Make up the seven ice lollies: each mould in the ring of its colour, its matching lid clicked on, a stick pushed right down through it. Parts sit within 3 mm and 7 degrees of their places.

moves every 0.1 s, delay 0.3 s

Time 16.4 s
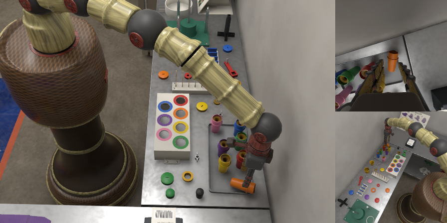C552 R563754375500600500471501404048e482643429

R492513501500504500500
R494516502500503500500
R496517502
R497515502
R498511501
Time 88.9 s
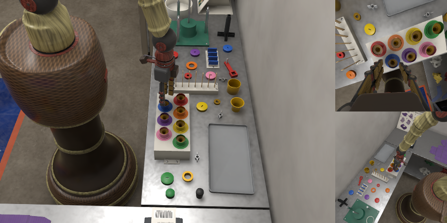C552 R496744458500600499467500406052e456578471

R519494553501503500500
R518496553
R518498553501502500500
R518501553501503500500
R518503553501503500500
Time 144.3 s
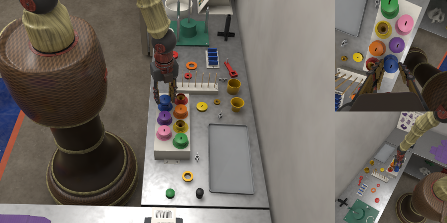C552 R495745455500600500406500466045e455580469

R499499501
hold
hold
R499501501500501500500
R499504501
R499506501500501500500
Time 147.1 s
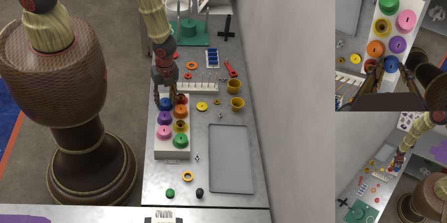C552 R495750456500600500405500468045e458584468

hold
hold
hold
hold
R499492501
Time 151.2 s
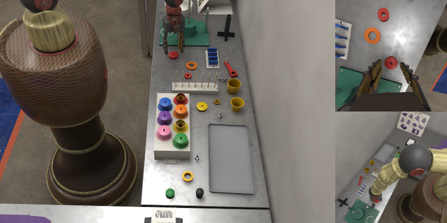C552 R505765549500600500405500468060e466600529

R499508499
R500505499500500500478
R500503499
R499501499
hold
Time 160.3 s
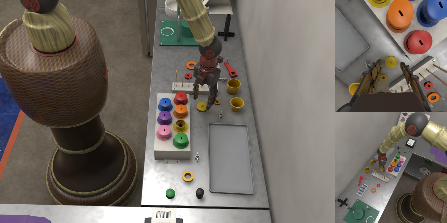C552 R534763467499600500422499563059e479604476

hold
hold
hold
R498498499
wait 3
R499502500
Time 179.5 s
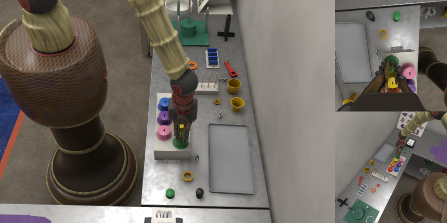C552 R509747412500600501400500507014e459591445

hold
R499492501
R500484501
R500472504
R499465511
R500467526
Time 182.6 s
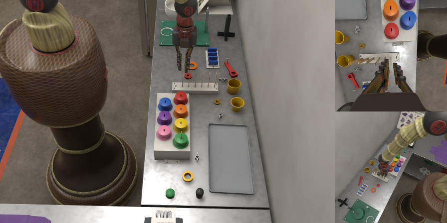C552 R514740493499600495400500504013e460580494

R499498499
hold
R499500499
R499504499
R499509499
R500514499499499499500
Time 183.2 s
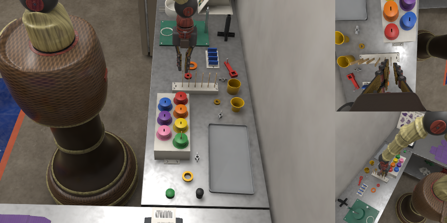C552 R514740493499600495400500504013e460580494

R500517498
R498517498500500500500
R498514498501501500487
R499508499
R499503499500500499500
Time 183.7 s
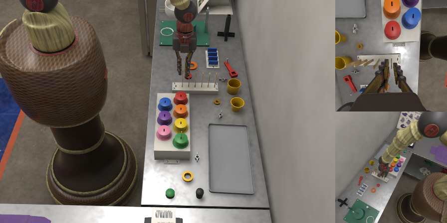C552 R514746493500600494400500503013e464584494

hold
hold
hold
hold
hold
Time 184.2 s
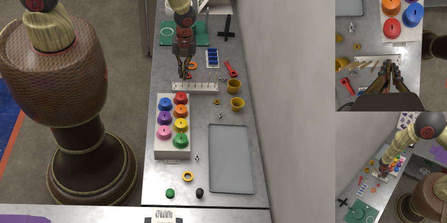C552 R514750492500600495400500504002e466588494

hold
hold
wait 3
R498492499
R498485500
R499477500
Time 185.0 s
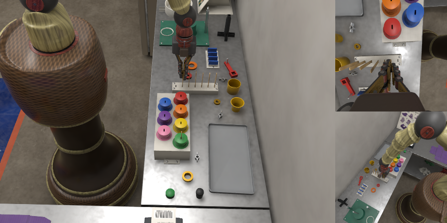C552 R514750492500600495400500504001e466588494

R498471498
R497463492
R495458483
R492460471501499501500
R490465460
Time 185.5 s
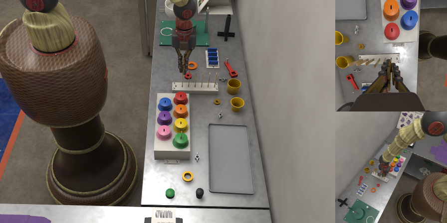C552 R514740492501600495400501504001e461582494

R487473453501499501500
R487479450
R486485449500499501500
R485488448500499500500
R485491446500499500500
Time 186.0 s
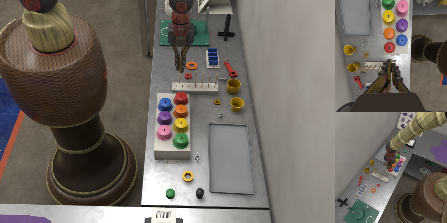C552 R509723475501600497400501502001e448569485

R485493446500499500500
R485495446500499501500
R486497447500499501500
R487500447500499500500
R486504450500499500500
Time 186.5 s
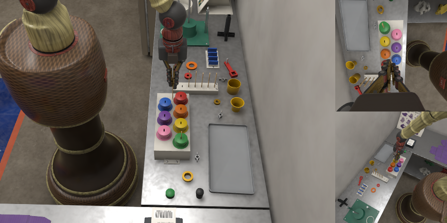C552 R501718448501600499400501501001e441566473

R487511459
R491515470
R495515485499499501500
R498511495
R499506501
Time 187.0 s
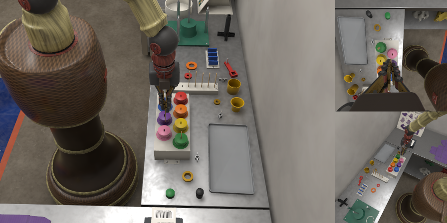C552 R495721423501600500400501499001e439568460

hold
R498499501
hold
hold
hold
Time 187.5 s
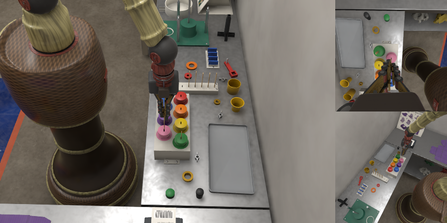C552 R494725421500600500400500498001e442572456

R500498502
hold
R499498502
hold
hold
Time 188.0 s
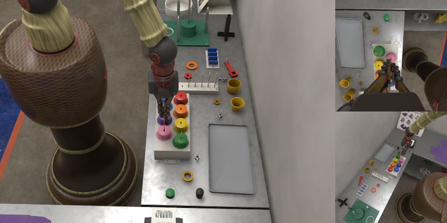C552 R494725421500600500400500498001e442572456

hold
R499500501
R499502501
R499504501
R499505501
R499506501
R499506501
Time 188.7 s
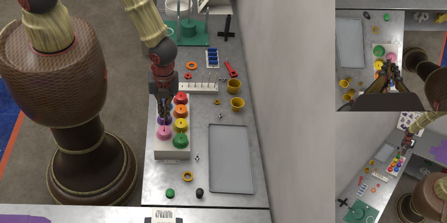C552 R494726421500600500400500498001e442572456

R499505502
R499504502
hold
R499503501501500499500
hold
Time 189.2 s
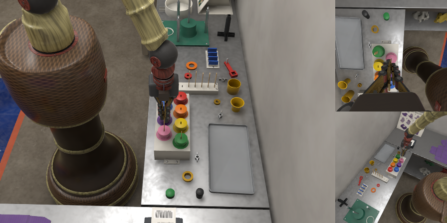C552 R494729421500600499400500499001e444574455

hold
R499506501
R499512502
R499519502
R499525501
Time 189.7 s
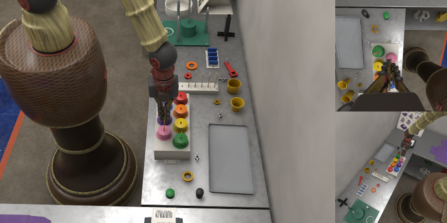C552 R494730421500600500400500499001e444574454

R499528501
R499528501
R499525501
R498521502
R498514502
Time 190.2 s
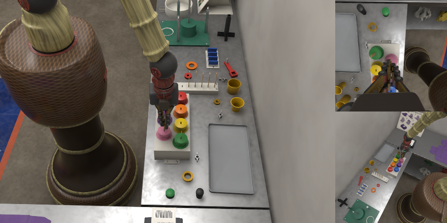C552 R494740421500600501400500499001e449580451

R499509502
hold
hold
R499503501
R499502501500500500510
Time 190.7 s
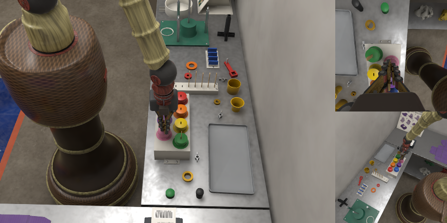C552 R494746421500600500400500499001e452585449

R499500501500500500507
hold
R498499502500500499500
hold
R499498501
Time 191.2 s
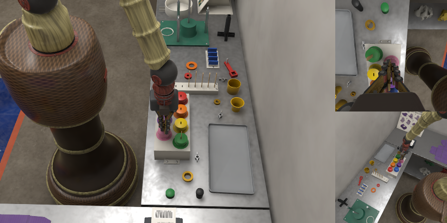C552 R494746421499600500400499499001e453585449

hold
hold
R499498501
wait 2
R499492501
R499484501
R500472503
R501466508
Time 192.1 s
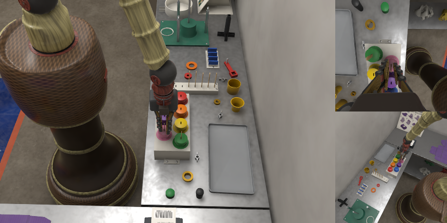C552 R494747421500600500400500499013e452585449

R507467522
R511476537499501500500
R516485548
R518491553499501500500
R519495554
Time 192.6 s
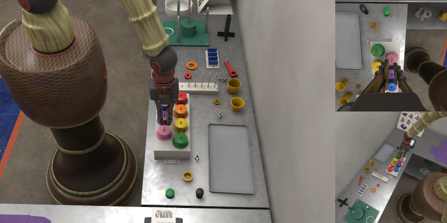C552 R495734425501600500400501499013e447576455

R518498553500501500500
R517500553500502500500
R518501554
R518502554500501500500
R518503554500501500500
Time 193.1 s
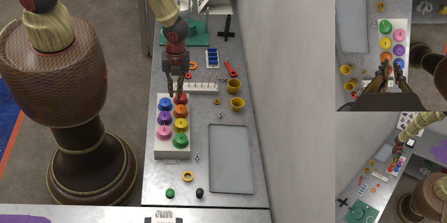C552 R505730451500600497400500500013e450573471

R518506553500501499500
R518508550500501499500
R514512542
R511514532500501500500
R506514518
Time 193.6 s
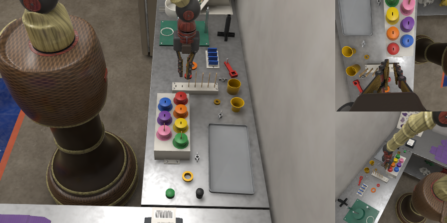C552 R515732479500600495400500503013e456576486

R502511507
R499506500
R499501499501500499500
hold
hold
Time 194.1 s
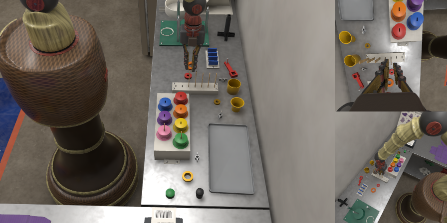C552 R521739493499600494400499504013e463582494

hold
hold
R499498497
hold
R499498497
hold
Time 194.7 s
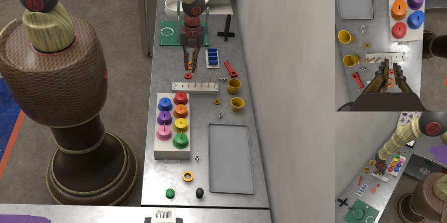C552 R521740493500600495400500504013e463583494

hold
hold
R499503499
R499508499
R499514499
R499517498
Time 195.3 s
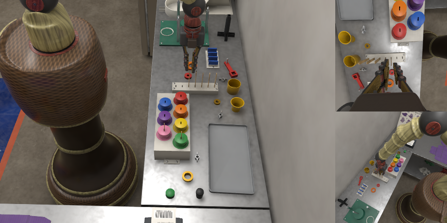C552 R521740493500600495400500504013e463582494

R498517498
R499515498500500499487
R499510499
R499504499
R498500499
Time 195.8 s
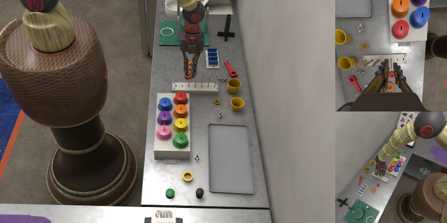C552 R521746492500600495400500504013e467588494

R498499499
hold
hold
hold
hold
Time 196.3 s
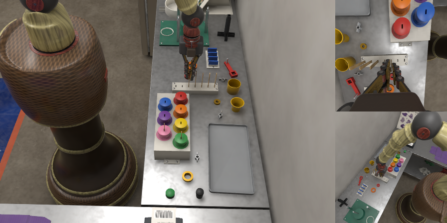C552 R521750492500600495400501504002e469590494

R499493500
R499486500
R499477500
R499470498
R498462492
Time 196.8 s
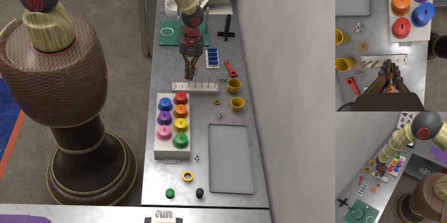C552 R521750492500600495400501504001e468589494

R497457483501500501500
R495459471
R493465460501501501500
R492473452501501500500
R491480448
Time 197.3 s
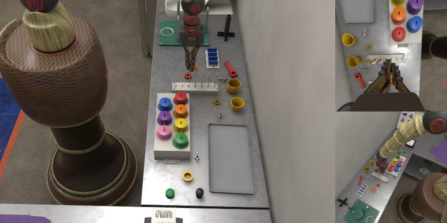C552 R520734490501600495400501504001e459578492

R491487447501500500500
R491490446
R490493445500501501500
R490495445500501500500
R490499447
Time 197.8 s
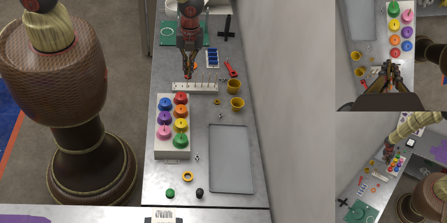C552 R516721466501600498400501505001e450571479

R491502449500500500500
R492506457
R494510467500501500500
R496512482
R498510494
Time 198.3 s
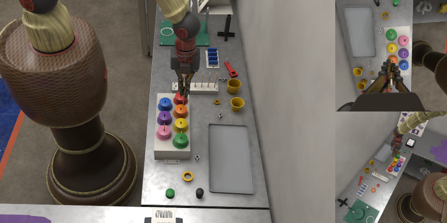C552 R511720438501600500400501505001e448571466

R498505501
R499500502
hold
R499499500
hold
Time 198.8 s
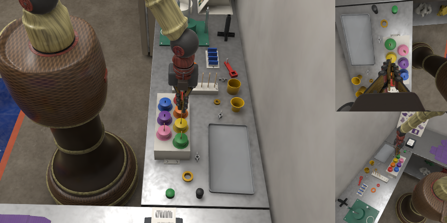C552 R510725429500600500400500506001e450575460

hold
R499498502
R499498503
hold
hold
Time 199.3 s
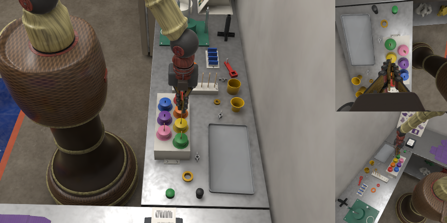C552 R510725429501600500400501506001e450575460

hold
R499500501
R499502501
R499504501500499501500
R499505501
R499505501500500500500
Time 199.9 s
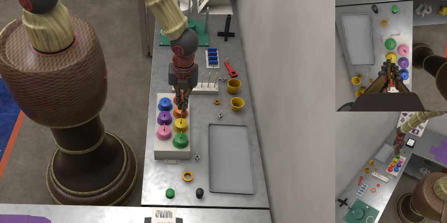C552 R510725429501600500400501506001e450575460

R499505501
R498504501
R498505501
hold
R499503501
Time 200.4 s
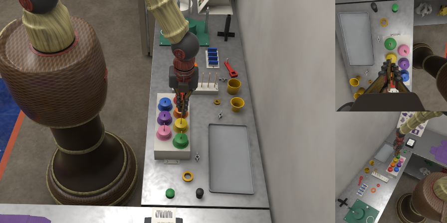C552 R510728429500600500400500506001e452577459

hold
hold
R498506501
R498512501
R498520501
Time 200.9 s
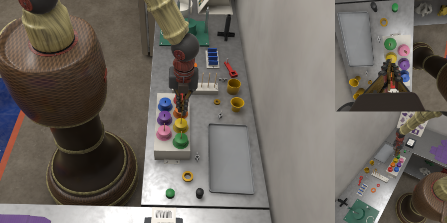C552 R510729429500600500400500506001e452578459

R499526501
R498529501
R498529502
R498526502
R498521502
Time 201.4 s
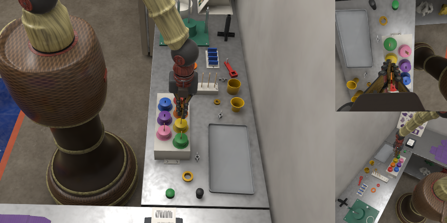C552 R510736429500600500400500506001e456582457

R498515502
R498509501
R498506501
hold
hold
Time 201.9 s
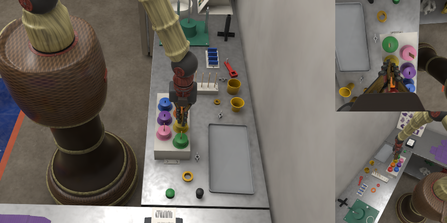C552 R510746429500600500400500506001e460588455

R498504501
R498502501500500500510
R498501501500500500507
R498500502
hold
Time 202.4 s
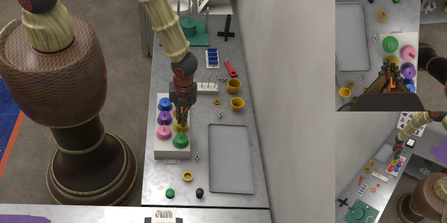C552 R510746429500600500400500506001e460589455

R498499501
hold
hold
hold
hold
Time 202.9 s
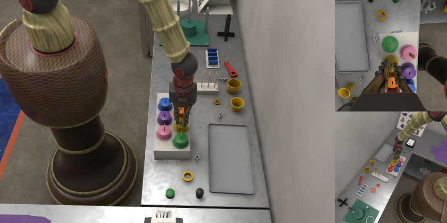C552 R510747429499600500400499506013e460589455

R499492501
R499484501
R500472503
R501465509
R506466523
R509475539499500500500
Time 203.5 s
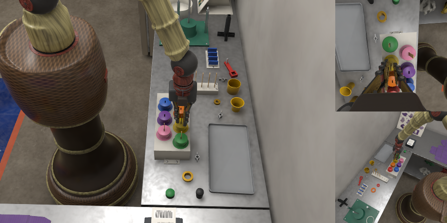C552 R510744429500600500400500506013e459586455

R512486550
R514492555499499500500
R514497556499499500500
R513499556499499500500
R513501556
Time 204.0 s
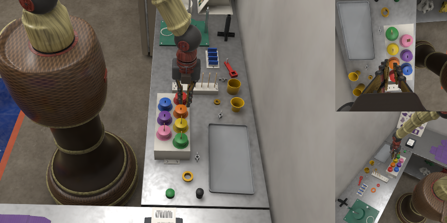C552 R514731443500600499400500506013e455577466

R513503555500500500500
R514506554500500500500
R513509552500499500500
R512512544
R508515533500500500500
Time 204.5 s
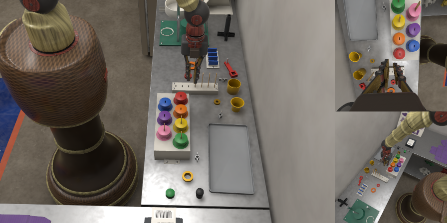C552 R522731472500600496400500505013e459578482

R504514518500500499500
R501512507
hold
R498501498
hold
